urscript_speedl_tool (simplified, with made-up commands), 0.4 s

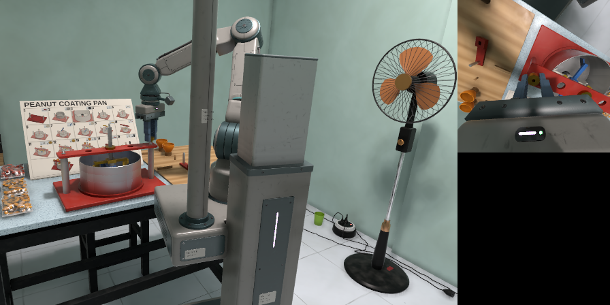R -264 312 1156, 0 100 0, -41 0 -91, 24. Base. Camera 489, 2 29 96, 100 -7 0

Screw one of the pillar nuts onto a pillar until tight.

speedl(in_tool([0.000, 0.000, 0.012, 0.00, 0.00, 0.00]), a=5)
rq_move(255)
set_base([0.000, 0.000, 0.000])
